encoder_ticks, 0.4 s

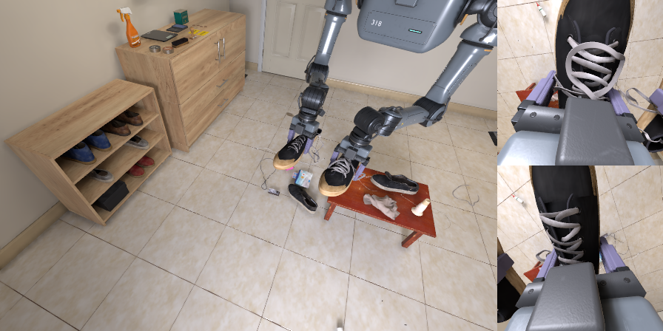R joints 7 2 -26 100 11 -99 15, 462 -102 777, 14 0 -99, 0 -100 0, 70. L joints 6 -1 -19 100 -11 -99 30, 463 98 778, 14 0 -99, 0 -100 0, 87. Torso joints 407. Base. Camera 1157 190 1405, -54 -43 -72, -64 77 3
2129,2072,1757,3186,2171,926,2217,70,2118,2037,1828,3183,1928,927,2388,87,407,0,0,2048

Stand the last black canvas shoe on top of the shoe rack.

2130,2073,1757,3188,2171,926,2218,61,2118,2037,1828,3184,1928,927,2387,47,408,14,-4,2037
